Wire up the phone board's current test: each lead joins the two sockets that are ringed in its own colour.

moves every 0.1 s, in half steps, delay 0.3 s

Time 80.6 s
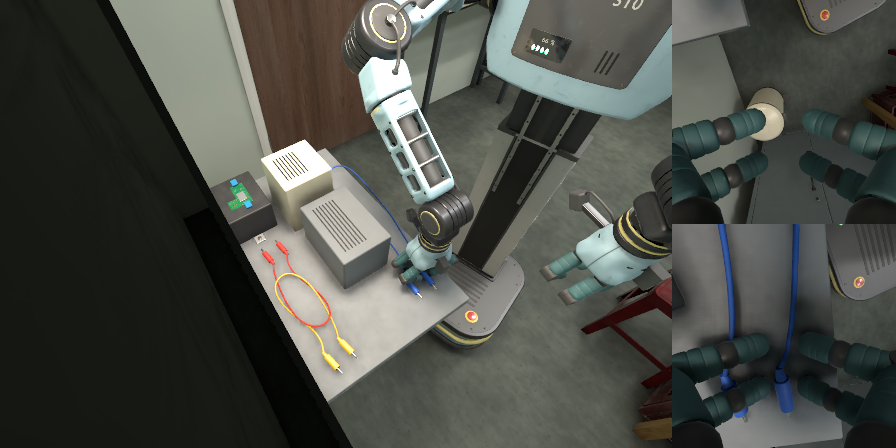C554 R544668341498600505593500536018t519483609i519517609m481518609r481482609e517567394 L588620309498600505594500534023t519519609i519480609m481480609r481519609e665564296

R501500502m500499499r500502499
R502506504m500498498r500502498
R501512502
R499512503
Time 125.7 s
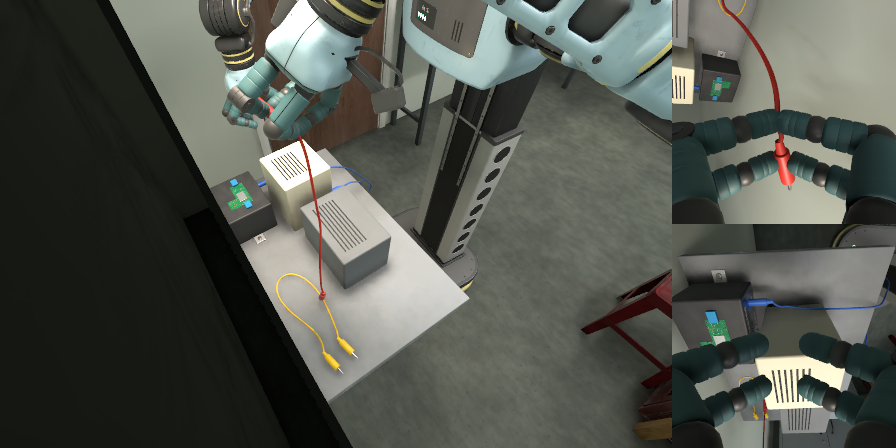C554 R457618408507599488586500551019t519483609i519518609m481517609r481483609e468545488 L483558327445583496454466418000t519502608i519492608m481489609r481510608e583545317

hold
hold
hold
hold
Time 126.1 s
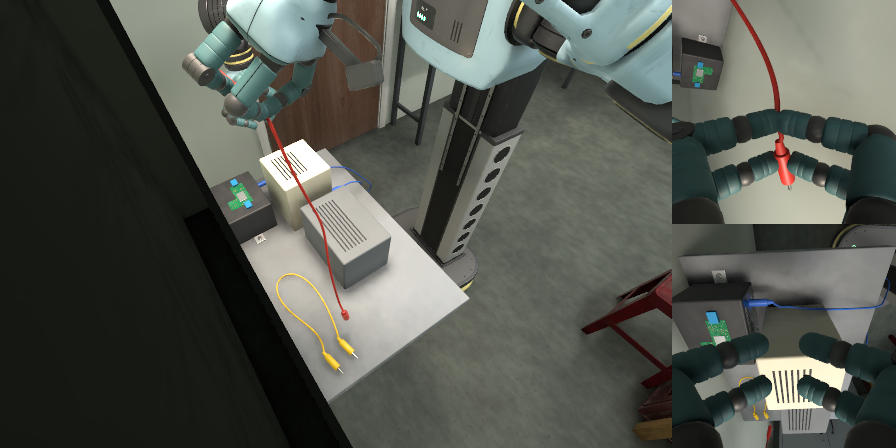C554 R457618408507599488586500551019t519483609i519518609m481517609r481483609e468545488 L478550324441581495457464417000t519502608i519492608m481489609r481510608e577542318

L502498504498500501500
hold
hold
hold
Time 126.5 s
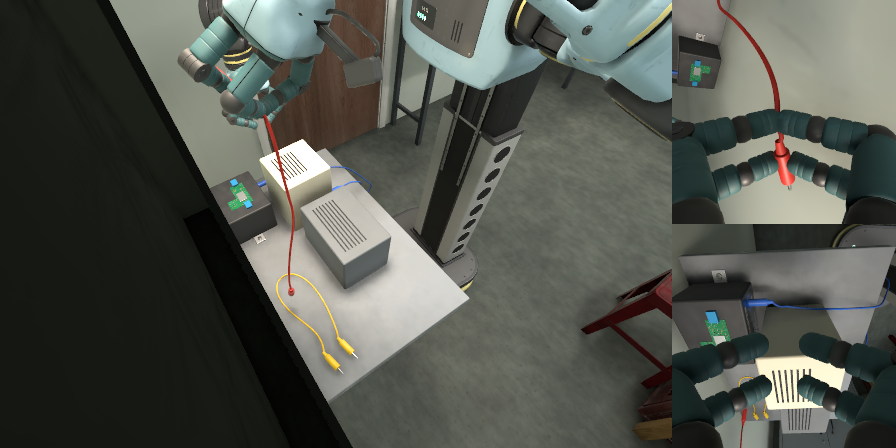C554 R457618408507599488586500551019t519483609i519518609m481517609r481483609e468545488 L477550324441581494458463417000t519502608i519492608m481489609r481510608e577542319

hold
hold
hold
hold
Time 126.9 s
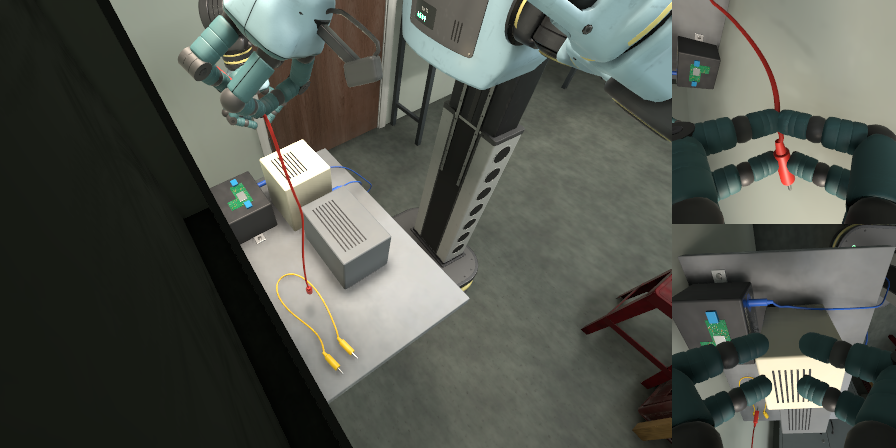C554 R457618408507599488586500551019t519483609i519518609m481517609r481483609e468545488 L477550324441580494458462418000t519502607i519492608m481489609r481510608e577542318

hold
hold
hold
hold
